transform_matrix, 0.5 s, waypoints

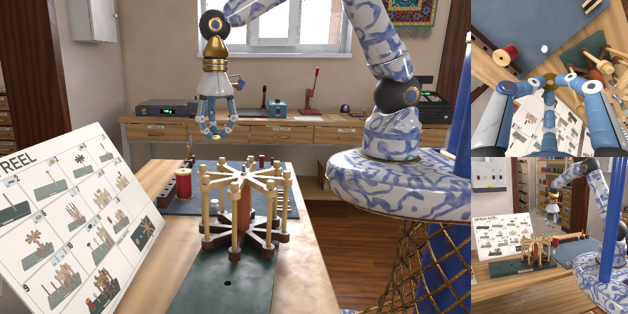R 531 96 232, 1 0 -100, -34 94 -1, 18, tips 0 -15 145, 16 9 146, -16 9 146. Base. Camera 419 904 405, 7 -96 -28, -100 -7 0
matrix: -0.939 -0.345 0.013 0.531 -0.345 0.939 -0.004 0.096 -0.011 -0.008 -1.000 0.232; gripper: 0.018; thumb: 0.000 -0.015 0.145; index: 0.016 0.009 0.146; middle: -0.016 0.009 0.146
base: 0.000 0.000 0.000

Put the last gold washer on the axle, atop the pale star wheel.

matrix: -0.936 -0.352 0.007 0.483 -0.352 0.936 0.003 0.212 -0.007 0.000 -1.000 0.231; gripper: 0.004; thumb: 0.000 -0.001 0.137; index: -0.004 -0.002 0.134; middle: 0.004 -0.002 0.134
